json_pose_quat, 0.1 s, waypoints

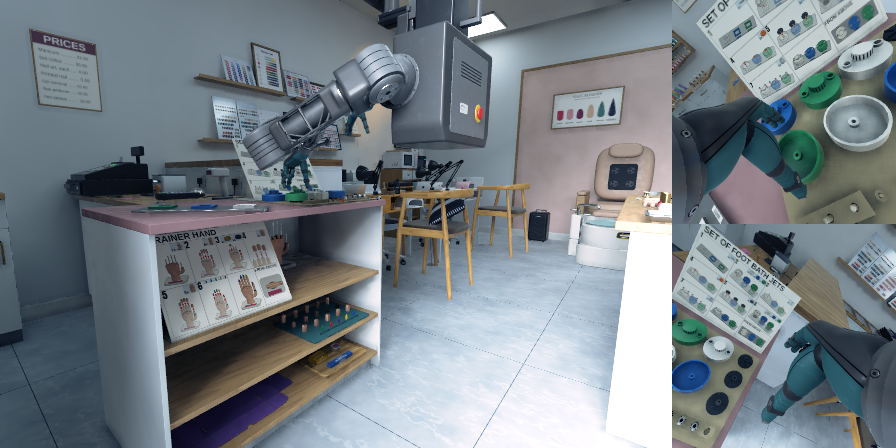R 542 -334 1101, 0 0 -100, 100 0 0, 96, tips 15 -12 123, 21 106 124, 4 106 125, -13 107 122. L 540 45 871, -1 1 -100, -100 1 1, 96, tips 15 12 123, 24 -105 124, 6 -106 125, -10 -40 66. Base. Camera -437 950 916, 65 -75 -15, -76 -65 0
{"right": {"position": [0.542, -0.334, 1.101], "rotation": [0.000, 0.707, 0.707, 0.000], "gripper": 0.096, "thumb": [0.015, -0.012, 0.123], "index": [0.021, 0.106, 0.124], "middle": [0.004, 0.106, 0.125], "ring": [-0.013, 0.107, 0.122]}, "left": {"position": [0.540, 0.045, 0.871], "rotation": [0.000, 0.705, -0.710, -0.005], "gripper": 0.096, "thumb": [0.015, 0.012, 0.123], "index": [0.024, -0.105, 0.124], "middle": [0.006, -0.106, 0.125], "ring": [-0.010, -0.040, 0.066]}, "base": [0.000, 0.000, 0.000]}

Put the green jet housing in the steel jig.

{"right": {"position": [0.542, -0.333, 1.101]}, "left": {"position": [0.540, 0.045, 0.864], "rotation": [0.000, 0.707, -0.707, 0.000], "index": [0.023, -0.106, 0.124]}, "base": [-0.001, 0.000, 0.000]}
